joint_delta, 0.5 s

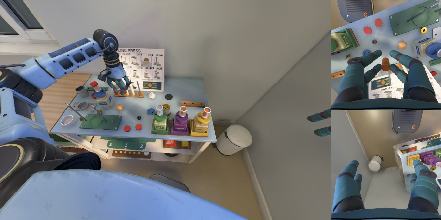R joints 0 110 31 117 -58 106 127, 343 -335 413, 0 0 -100, 0 100 0, 112, tips 19 -66 131, 19 66 131, -19 66 131, -19 -66 131. L joints 85 70 -80 97 -90 101 114, 454 374 231, -10 2 -99, 6 100 1, 15, tips 18 15 131, 19 -15 131, -19 -16 131, -19 17 132. Torso joints 761. Base. Head 18 54. Camera 123 23 632, 56 18 -81, 31 -95 0

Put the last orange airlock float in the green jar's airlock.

R500499500500500500500500t500500500i500500500m500500500r500500500 L523373531595553542717501t500500500i500500500m500506498r500492498
